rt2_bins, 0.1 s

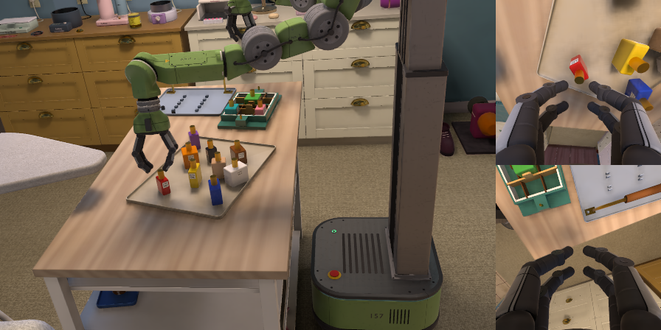R 483 -401 206, 0 0 -100, 94 -34 -1, 14, tips 18 -15 146, 18 15 147, -18 15 146, -18 -15 146. L 606 397 99, -4 25 -97, -99 -16 0, 30, tips 18 23 147, 18 -23 147, -18 -23 146, -18 23 147. Base. Camera 136 1559 768, 17 -85 -49, -99 -14 -9

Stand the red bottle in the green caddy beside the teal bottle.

0 128 128 128 128 128 128 227 128 128 128 128 128 128 128 128 128 128 128 128 128 128 123 128 128 124 208 128 123 128 128 133 128 128 132 128 128 123 128 128 128 128
